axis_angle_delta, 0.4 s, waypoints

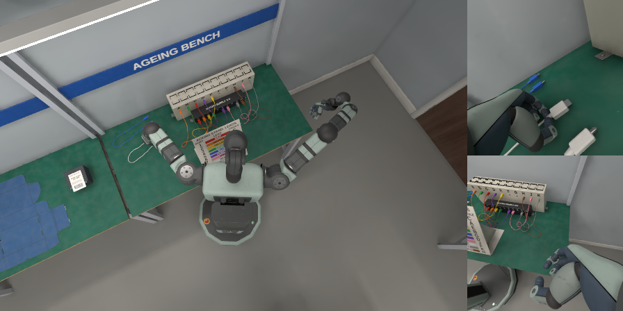R 446 -426 1153, -56 43 -71, 82 18 -55, 10, tips 15 24 91, 14 56 92, 5 36 62, -8 34 55. L 452 518 797, 18 -19 -97, -71 -70 1, 0, tips 15 -30 89, 16 -43 91, 6 -37 57, -8 -34 52. Base. Camera -224 18 2523, 30 -1 -95, 3 -100 2

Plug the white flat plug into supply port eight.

right position: 0.0 0.0 0.0; gripper: 1.0; index: 0.0 0.0 0.0; middle: 0.0 0.0 0.0; ring: 0.0 0.0 0.0
left position: -0.2 -0.4 2.6; rotation: -0.13 0.08 0.99 2.0; thumb: 0.1 -0.7 -0.2; index: 0.1 0.6 -0.3; middle: 0.0 0.0 -0.3; ring: 0.0 0.0 -0.3
base: 0.0 0.0 0.0
